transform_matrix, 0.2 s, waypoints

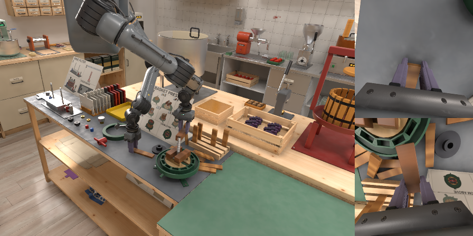R 397 10 143, 1 0 -100, -88 48 -1, 29. L 119 22 13, 0 1 -100, 49 87 0, 29. Base. Camera 226 -1131 817, 10 88 -46, 99 -9 5
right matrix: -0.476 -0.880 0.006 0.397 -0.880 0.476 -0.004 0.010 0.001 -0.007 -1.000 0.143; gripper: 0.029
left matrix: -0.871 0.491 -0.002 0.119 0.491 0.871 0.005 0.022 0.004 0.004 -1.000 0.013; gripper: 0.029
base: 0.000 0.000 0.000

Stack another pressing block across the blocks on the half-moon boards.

right matrix: -0.291 -0.957 0.006 0.390 -0.957 0.291 -0.003 -0.010 0.001 -0.007 -1.000 0.163; gripper: 0.000
left matrix: -0.872 0.490 0.000 0.119 0.490 0.872 0.005 0.022 0.002 0.004 -1.000 0.013; gripper: 0.000
